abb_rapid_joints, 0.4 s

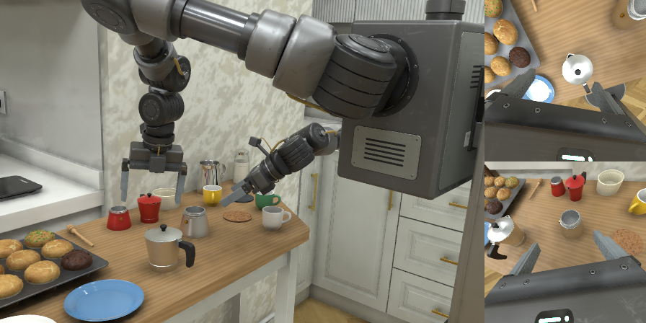R joints 53 18 -81 110 -29 -67 -89, 532 36 129, 68 40 -62, 52 -86 1, 103. L joints -67 147 45 110 -52 -2 131, 534 289 179, 18 1 -98, -51 -86 -10, 109. Torso joints 845. Base. Camera -295 873 522, 67 -70 -25, -72 -69 4
T_ROB_R: MoveAbsJ [52.8,18.3,-80.5,110.5,-28.8,-66.9,-89.2], vmax, fine, tool0;
T_ROB_R: g_MoveTo 103.1;
T_ROB_L: MoveAbsJ [-66.5,146.6,45.1,110.4,-51.8,-1.7,130.9], vmax, fine, tool0;
T_ROB_L: g_MoveTo 108.8;
Set_torso [844.8];
Set_base [0.0,0.0,0.0];

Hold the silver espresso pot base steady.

T_ROB_R: MoveAbsJ [52.8,18.4,-80.5,110.5,-28.8,-66.9,-89.2], vmax, fine, tool0;
T_ROB_R: g_MoveTo 41.5;
T_ROB_L: MoveAbsJ [-66.4,146.6,45.1,110.3,-51.8,-1.6,130.9], vmax, fine, tool0;
T_ROB_L: g_MoveTo 47.3;
